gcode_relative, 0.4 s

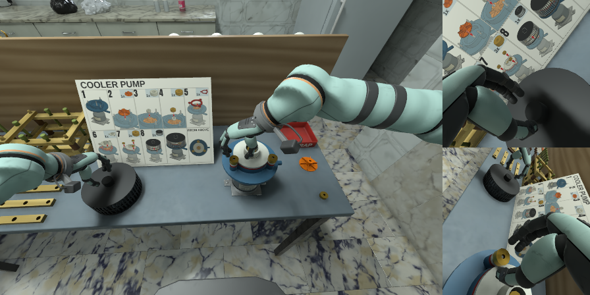R 426 -56 204, -1 -2 -100, 33 94 -2, 34, tips 12 16 104, 20 63 105, 5 62 105. L 440 332 102, 0 0 -100, -99 17 0, 36, tips 13 -15 104, 20 -63 105, 5 -63 105. Base. Head -2 41. Camera 149 -1 551, 65 -3 -76, -4 -100 1

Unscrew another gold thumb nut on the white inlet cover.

T1 G91 G1 X3.1 Y5.5 Z-21.0 A0.6 B-0.2 C-7.5 S19.9
T1 M100 (thumb) -0.2 8.4 0.0
T1 M100 (index) 0.0 -8.3 0.0
T1 M100 (middle) 0.0 -10.0 0.0
T2 G91 G1 X0.3 Y-0.6 Z0.1
